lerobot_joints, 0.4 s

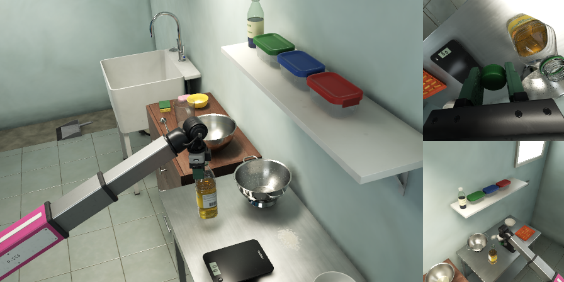R joints -3 112 181 227 0 -112 25, 816 49 277, 0 1 -100, 37 93 1, 36. Camera 471 -1266 1255, 25 81 -53, 94 -32 -6
{"j1.pos": -3.1, "j2.pos": 112.4, "j3.pos": 181.1, "j4.pos": 227.3, "j5.pos": 0.4, "j6.pos": -112.2, "j7.pos": 25.2, "grip.pos": 38}

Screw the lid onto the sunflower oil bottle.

{"j1.pos": -6.5, "j2.pos": 112.8, "j3.pos": 201.2, "j4.pos": 246.7, "j5.pos": 0.4, "j6.pos": -112.3, "j7.pos": 25.2, "grip.pos": 0}
